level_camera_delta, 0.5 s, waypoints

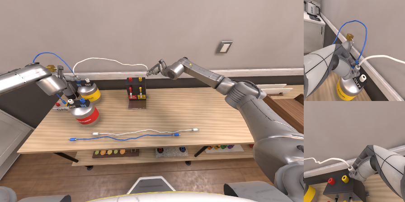R -23 405 658, -82 54 17, 21 0 98, 6, tips 16 33 135, 17 61 135, 7 49 67, -11 47 60. L -514 398 577, 25 55 80, 96 0 -29, 5, tips 16 -33 135, 18 -61 135, 7 -49 68, -11 -47 60. Base. Camera 664, 0 73 68, 100 0 0

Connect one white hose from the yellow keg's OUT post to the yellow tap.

R484501500500500501494t502521494i503481492m500500500r500500499 L507501514500500500495t495475492i504521491m500500500r500500500 B500500500
